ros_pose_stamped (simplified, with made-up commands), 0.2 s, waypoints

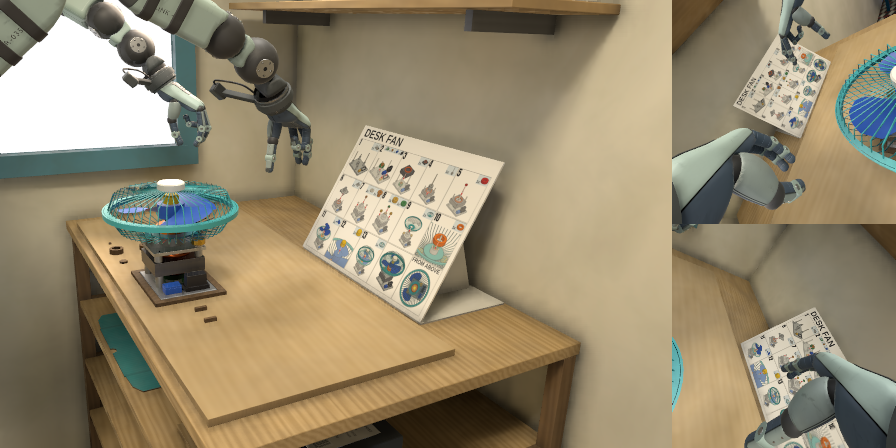R 619 -171 238, 0 0 -100, 91 42 0, 80, tips 12 -7 104, 20 85 106, 6 85 105, -8 34 55. L 529 91 238, -1 0 -100, -90 43 0, 20, tips 12 -23 104, 20 -55 105, 5 -56 105, -8 -34 56. Base. Camera 119 -1154 469, 50 81 -30, 86 -52 4
right_pose: {position: {x: 0.6189, y: -0.1711, z: 0.2379}, orientation: {x: -0.537, y: -0.844, z: 0.000, w: 0.001}}
right_gripper: {position: 0.0799}
right_thumb: {thumb_x: 0.0124, thumb_y: -0.0072, thumb_z: 0.1042}
right_index: {index_x: 0.0202, index_y: 0.0853, index_z: 0.1056}
right_middle: {middle_x: 0.0056, middle_y: 0.0852, middle_z: 0.1053}
right_ring: {ring_x: -0.0083, ring_y: 0.0339, ring_z: 0.0554}
left_pose: {position: {x: 0.5293, y: 0.0906, z: 0.2381}, orientation: {x: 0.535, y: -0.845, z: 0.000, w: 0.003}}
left_gripper: {position: 0.0200}
left_thumb: {thumb_x: 0.0124, thumb_y: -0.0228, thumb_z: 0.1041}
left_index: {index_x: 0.0198, index_y: -0.0554, index_z: 0.1054}
left_middle: {middle_x: 0.0051, middle_y: -0.0555, middle_z: 0.1054}
left_ring: {ring_x: -0.0082, ring_y: -0.0338, ring_z: 0.0560}
base: {forward: 0.0000, left: 0.0000, turn_left: 0.000}

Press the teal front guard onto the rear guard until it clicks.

finished: true
